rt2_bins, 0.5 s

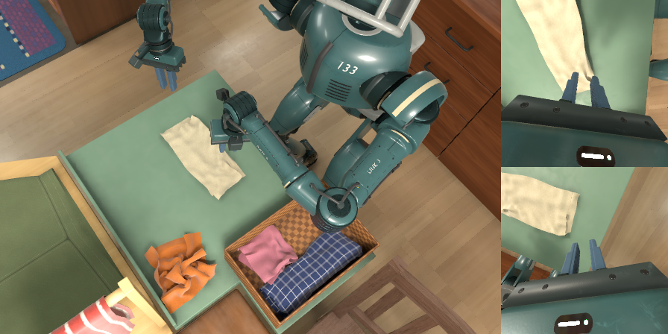R 417 -271 101, 8 26 -96, 51 -84 -18, 20. L 394 -26 89, 7 -11 -99, -88 46 -11, 23. Base. Camera 734 437 1212, -28 -31 -91, -79 61 4

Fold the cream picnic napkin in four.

0 128 128 128 128 128 128 209 128 119 126 131 143 197 216 128 128 128
